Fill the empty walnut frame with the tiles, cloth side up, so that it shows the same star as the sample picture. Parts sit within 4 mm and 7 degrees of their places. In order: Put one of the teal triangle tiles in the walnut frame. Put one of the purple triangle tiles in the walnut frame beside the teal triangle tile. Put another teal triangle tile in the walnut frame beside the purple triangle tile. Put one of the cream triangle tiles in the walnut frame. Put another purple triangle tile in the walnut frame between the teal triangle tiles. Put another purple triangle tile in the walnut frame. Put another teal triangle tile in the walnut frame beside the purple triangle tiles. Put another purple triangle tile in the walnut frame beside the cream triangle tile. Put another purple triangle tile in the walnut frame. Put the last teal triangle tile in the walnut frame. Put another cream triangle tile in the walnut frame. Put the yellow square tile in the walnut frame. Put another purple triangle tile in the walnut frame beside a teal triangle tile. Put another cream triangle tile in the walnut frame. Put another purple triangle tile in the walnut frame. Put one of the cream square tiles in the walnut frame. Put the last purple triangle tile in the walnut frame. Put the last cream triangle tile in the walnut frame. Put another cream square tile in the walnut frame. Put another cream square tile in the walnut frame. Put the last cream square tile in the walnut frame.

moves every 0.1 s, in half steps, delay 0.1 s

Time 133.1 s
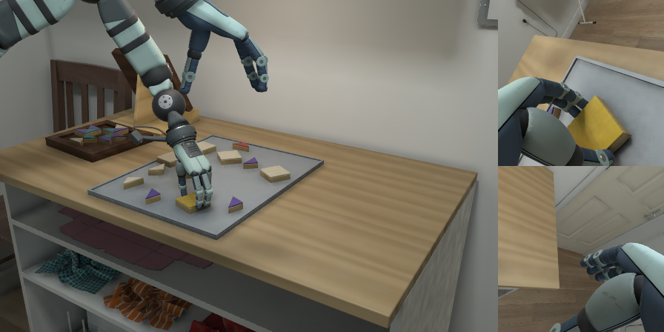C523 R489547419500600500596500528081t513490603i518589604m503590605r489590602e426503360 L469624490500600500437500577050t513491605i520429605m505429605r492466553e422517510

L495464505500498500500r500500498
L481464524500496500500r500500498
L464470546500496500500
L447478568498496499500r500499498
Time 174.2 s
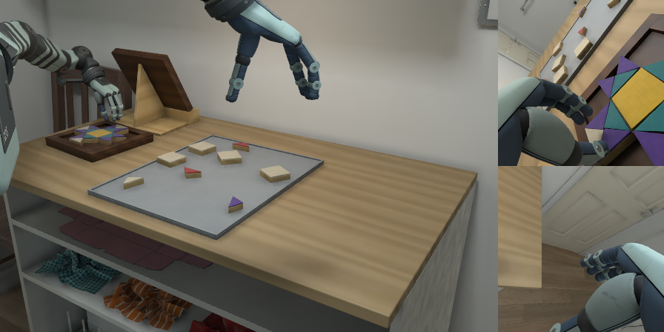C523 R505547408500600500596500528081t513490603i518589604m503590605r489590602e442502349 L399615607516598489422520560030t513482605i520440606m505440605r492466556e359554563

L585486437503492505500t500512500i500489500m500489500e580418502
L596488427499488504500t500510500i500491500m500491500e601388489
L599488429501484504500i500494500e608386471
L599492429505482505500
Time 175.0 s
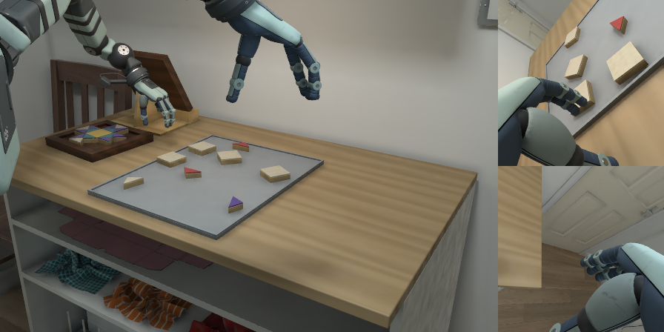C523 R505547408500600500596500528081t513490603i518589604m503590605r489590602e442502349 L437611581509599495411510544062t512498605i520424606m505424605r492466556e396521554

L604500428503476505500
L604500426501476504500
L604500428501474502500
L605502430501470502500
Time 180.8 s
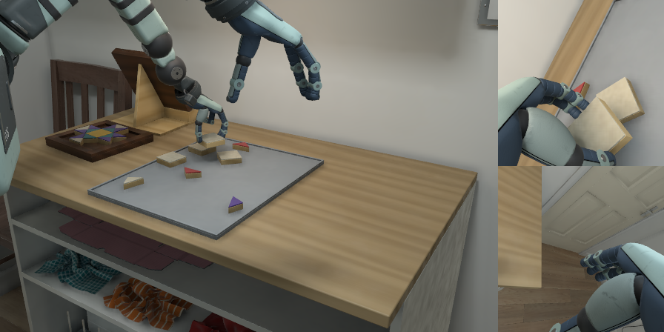C523 R505547408500600500596500528081t513490603i518589604m503590605r489590602e442502349 L473613558500600500419500442050t512493605i520431605m505431605r492465549e422505520

L410496562500492500500
L408498561500492500500
L408498559500492500500
L408498559500492500500t501493500r500499499
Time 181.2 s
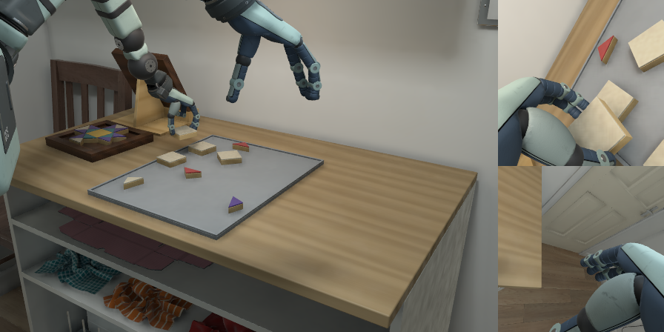C523 R505547408500600500596500528081t513490603i518589604m503590605r489590602e442502349 L454612571501600500422500437050t512493605i520431605m505431605r492465549e412503530

L408498559500492500500
L410500560500492500500
L410500560500492500500
L408500561500492500500
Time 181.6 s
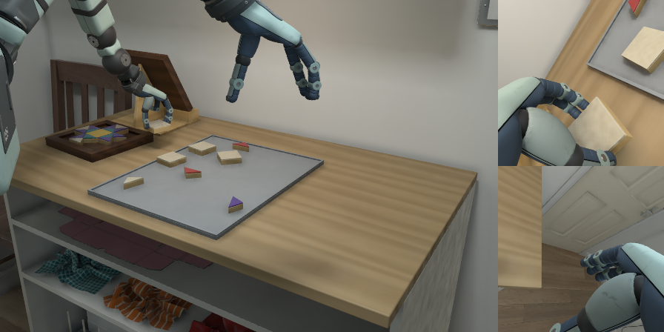C523 R505547408500600500596500528081t513490603i518589604m503590605r489590602e442502349 L435612584501600500426501432050t513493605i520431605m505431605r492464548e400503539

L408500561500492500500
L410502560500492500500
L411504558500492500500
L411504558500492500500
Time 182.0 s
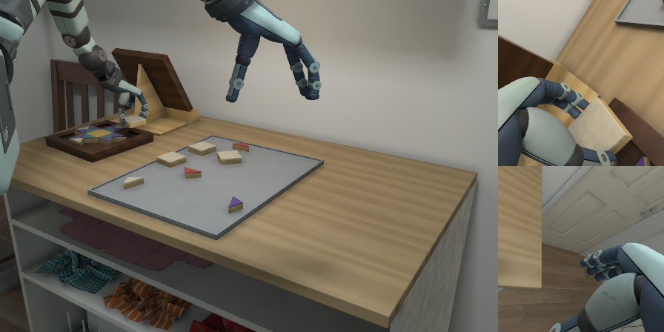C523 R505547408500600500596500528081t513490603i518589604m503590605r489590602e442502349 L416612598501600500430500428050t513493605i520431605m505431605r492464548e389506546

L413504556502490501500
L423508551502490501500e474530524
L439510539500492500500e491532523
L455512527500492500500e495526517
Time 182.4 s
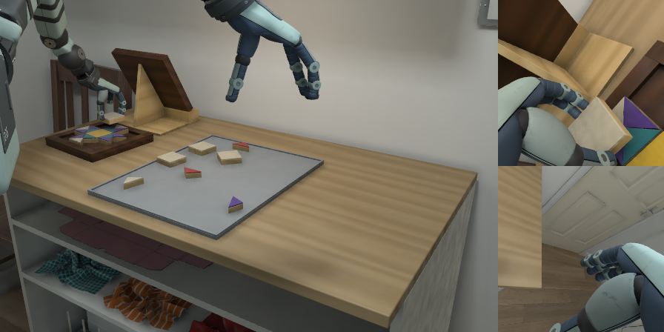C523 R505547408500600500596500528081t513490603i518589604m503590605r489590602e442502349 L398614610501600500435501424050t513493605i520431605m505431605r492464548e381512552

L476506512
L491502504
hold
hold
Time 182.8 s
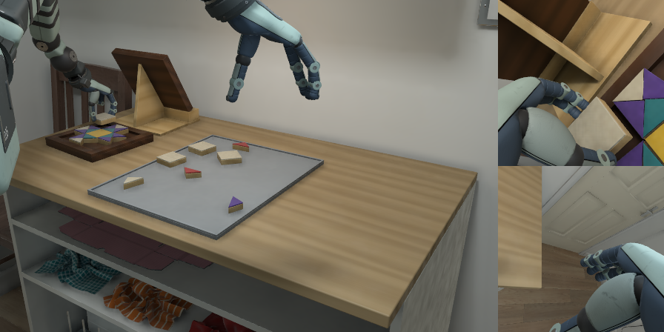C523 R505547408500600500596500528081t513490603i518589604m503590605r489590602e442502349 L392616614501600500438500422050t513493605i520431605m505431605r492464548e379515554

hold
hold
L501496496
L502496494
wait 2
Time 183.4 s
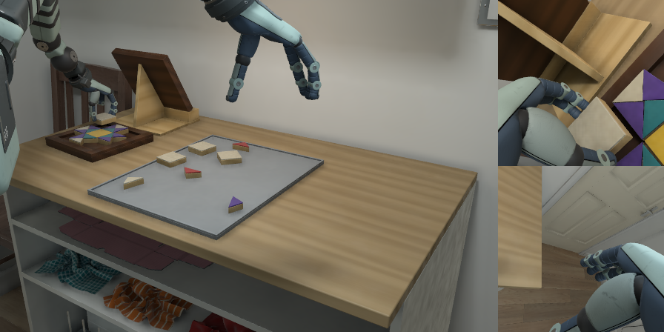C523 R505547408500600500596500528081t513490603i518589604m503590605r489590602e442502349 L392616614501600500438501422050t513493605i520431605m505431605r492464548e380515554

hold
L499502498
L499508498499502498500
L499510498
L499510498
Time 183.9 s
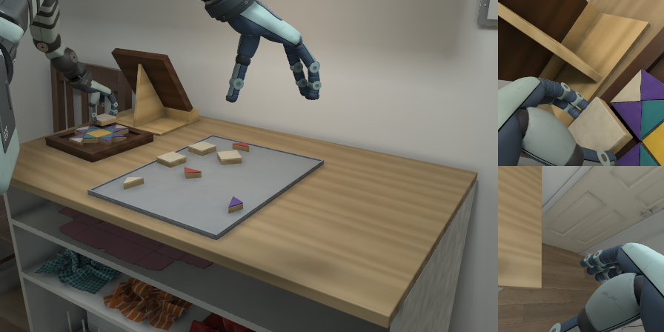C523 R505547408500600500596500528081t513490603i518589604m503590605r489590602e442502349 L393617614501600500438501422050t513493605i520431605m505431605r492464548e379516555

L499506496
L498504493
L498500491
L498498493t499493500
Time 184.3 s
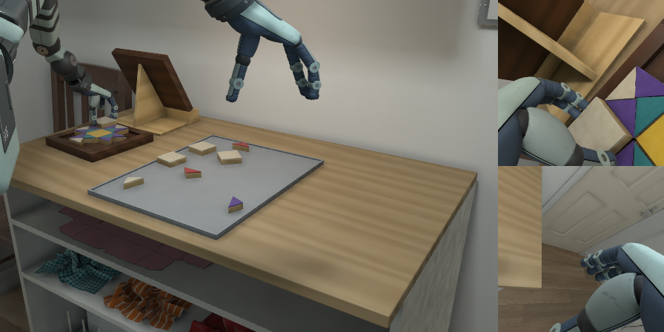C523 R505547408500600500596500528081t513490603i518589604m503590605r489590602e442502349 L393619613502600499437501422050t513493605i520431605m505431605r492464548e379517555

L499498496497500503500
L499500498492500506500
L500502500490500507500
L501502502490500507500t500495500i500502500m500503500
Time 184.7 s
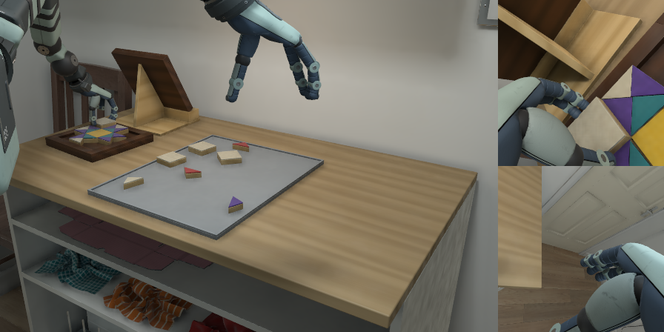C523 R505547408500600500596500528081t513490603i518589604m503590605r489590602e442502349 L393619613500600498437498422050t512493605i520431605m505431605r492464548e380517555

L501500502491500508500t500498500i500501500m500501500
L500498500t500501500i500499500m500499500
L501498498498500501500
Lt500501500i500499500m500499500
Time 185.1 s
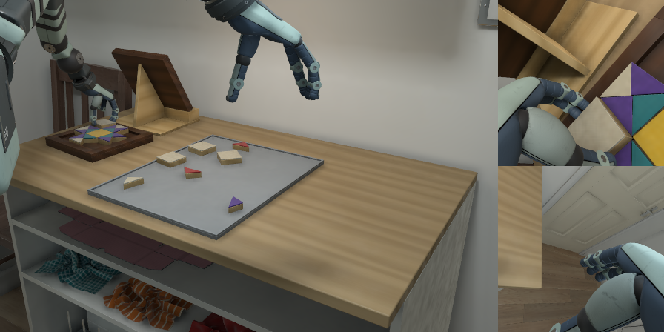C523 R505547408500600500596500528081t513490603i518589604m503590605r489590602e442502349 L393620613494599491438489423051t512494605i520430606m505430605r492464548e382518555

Lt500501500i500498500m500499500
Lt500502500i500498500m500498500
Li500496500m500496500r500501502
Lm500496500r500501504
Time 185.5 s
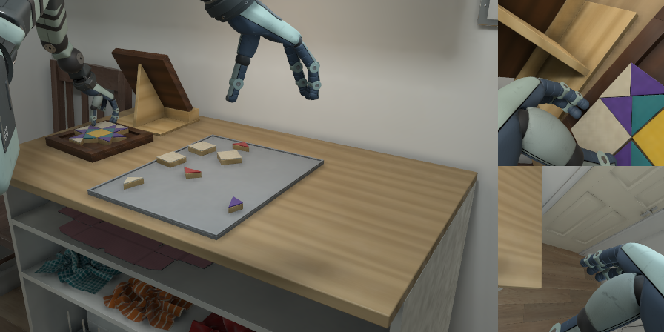C523 R505547408500600500596500528081t513490603i518589604m503590605r489590602e442502349 L393620613494599490438489423054t512495605i520428606m505429605r492464548e382518556

L499496498r500501505
L499490498i500499500r500501505
L499484498
L499478498
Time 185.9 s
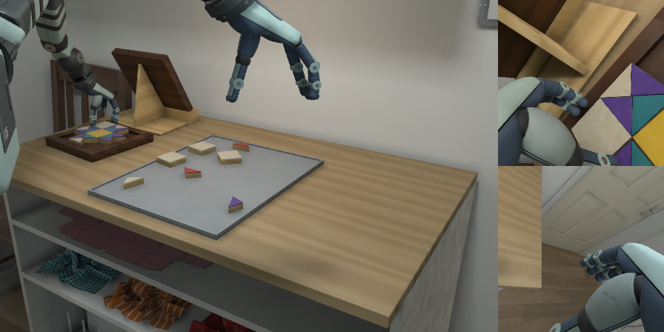C523 R505547408500600500596500528081t513490603i518589604m503590605r489590602e442502349 L393619613494599490438489423059t512496605i520425606m505425605r492466553e382517555

L502474494500502500500t500501500i500501500m500502500r500500501
L517474476502510501500t500498500i500504500m500505500
L537476452502520499500t500494500i500508500m500509500
L556482429503524497500t500491500i500510500m500510500
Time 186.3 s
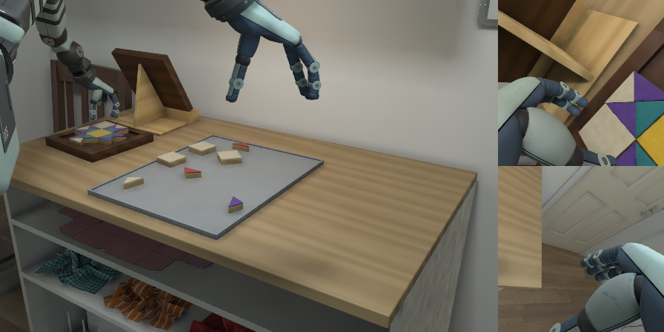C523 R505547408500600500596500528081t513490603i518589604m503590605r489590602e442502349 L394615611494599491435489425058t512497605i520426606m505427605r492466555e383514553

L569486410503526497500t500491500i500510500
L577490399503524497500t500491500i500505500m500505500
L580492396503524497500t500500499i500501500m500501500
L577496397503522497500t501497499i500504499m500504499r500500499
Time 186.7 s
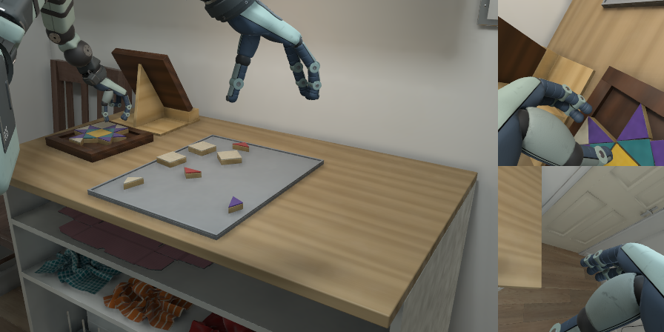C523 R505547408500600500596500528081t513490603i518589604m503590605r489590602e442502349 L408612594495600494423492437037t512487605i520437606m505437605r492466555e391506546

L579498398501522496500t500499500i500502500m500502500r500500501
L581498398501522498500t500499500i500501500m500501500
L579498398501520498500t500495500i500502500m500502500r500500499
L580498396501520498500t500498500i499500500m500501500r500501500
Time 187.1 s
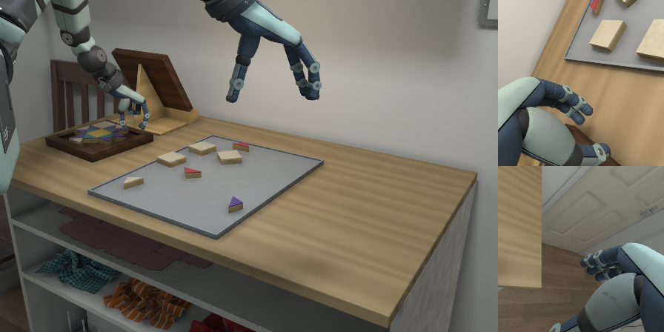C523 R505547408500600500596500528081t513490603i518589604m503590605r489590602e442502349 L425612572496600497413495450033t513485605i520439605m505439605r492466556e401501536

L579500398501520496500t500498500i500501500r500501500
L579502398501520496500i500499500m500499500r500500501
L579502398501520498500
L579502398501522498500
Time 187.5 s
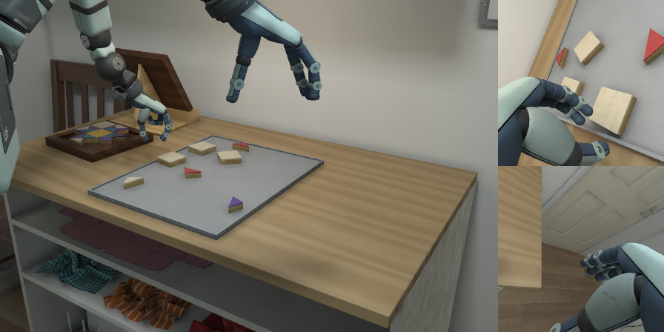C523 R505547408500600500596500528081t513490603i518589604m503590605r489590602e442502349 L443612550497600498407497464030t513483605i520440605m505440605r492467556e412499524

L579502398501522498500
L579502400501520496500
L579504400499520498500
L579504400499522498500
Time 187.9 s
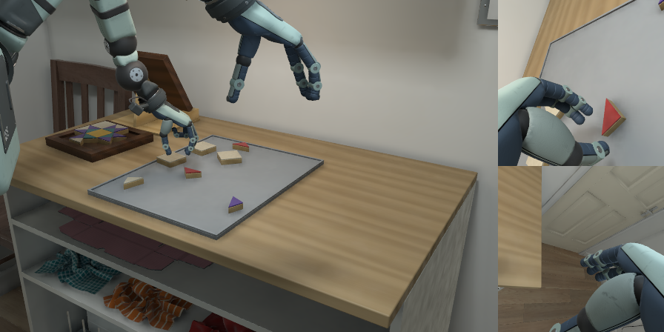C523 R505547408500600500596500528081t513490603i518589604m503590605r489590602e442502349 L460613528498600499402498479031t513483605i520439605m505439605r492466556e423499507

L578506402501522498500e524516436
L578508402501522498500e519516464
L578510402499522498500e517518492
L568510413499522498500e517522507
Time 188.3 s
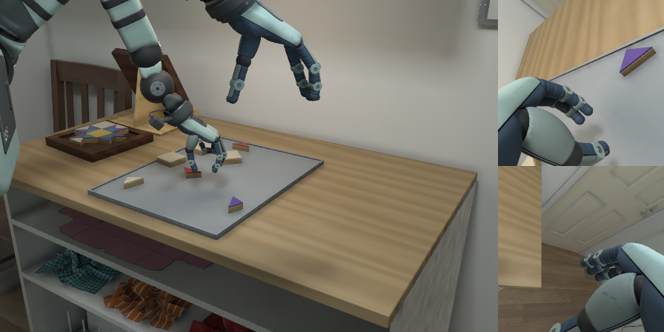C523 R505547408500600500596500528081t513490603i518589604m503590605r489590602e442502349 L477615506498600499400498495031t513483605i520439605m505439605r492466556e428502494

L559510425501522498500e521526500
L545510444501520498500
L530512461501518498500
L514510479
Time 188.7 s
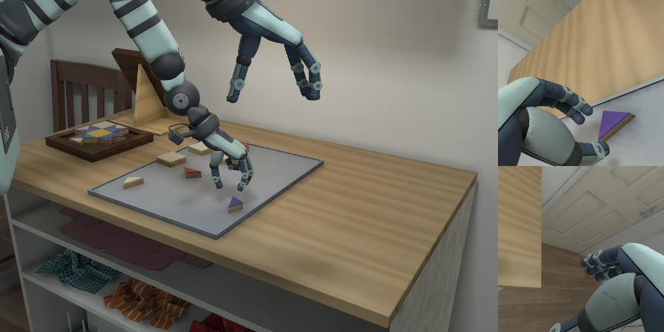C523 R505547408500600500596500528081t513490603i518589604m503590605r489590602e442502349 L490617490499600499401499510031t513483605i520439605m505439605r492466556e432507493

hold
hold
hold
hold
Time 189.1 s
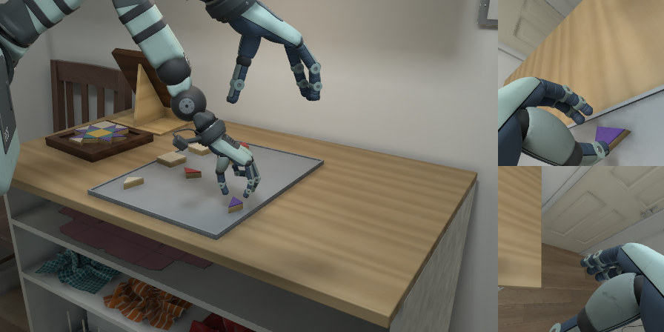C523 R505547408500600500596500528081t513490603i518589604m503590605r489590602e442502349 L492618487500600499401500515031t513483605i520439605m505439605r492466556e433509493

hold
L497500503
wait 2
L497498503
hold
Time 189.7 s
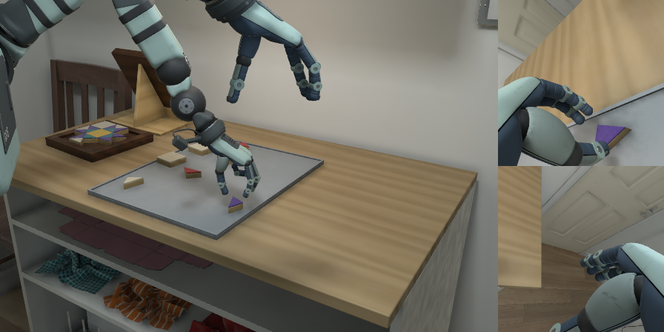C523 R505547408500600500596500528081t513490603i518589604m503590605r489590602e442502349 L492619487500600499401500515031t513483605i520439605m505439605r492466556e433509493

L498500501
L498510499498502499500
L498518501
L497522503500500500500
